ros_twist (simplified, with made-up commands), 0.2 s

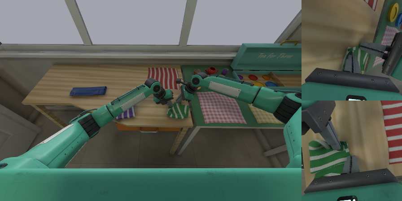R 623 -183 757, 1 40 -92, 100 0 1, 4. L 586 -130 766, 1 -57 -82, -5 -82 56, 2. Base. Head 0 52. Camera 131 -1 1396, 61 0 -79, 0 -100 0

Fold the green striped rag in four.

right_twist: {linear: {x: 0.000, y: 0.000, z: 0.000}, angular: {x: 0.00, y: 0.00, z: 0.00}}
right_gripper: {position: 0.007}
left_twist: {linear: {x: 0.000, y: -0.006, z: -0.018}, angular: {x: 0.00, y: 0.00, z: 0.00}}
left_gripper: {position: 0.002}
cmd_vel: {linear: {x: 0.000, y: 0.000}, angular: {z: 0.00}}
head: {pan: 0.00, tilt: 0.00}
